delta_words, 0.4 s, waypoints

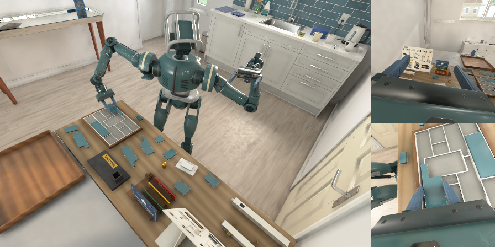R -416 886 1000, 50 73 -46, -67 0 -74, 49. L 324 481 795, -52 7 -85, -83 18 52, 110. Base. Camera 936, 7 70 71, 100 -9 0

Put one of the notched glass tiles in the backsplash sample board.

R right 9 down 2 away 5 tipaway 0 close 9 B500500500
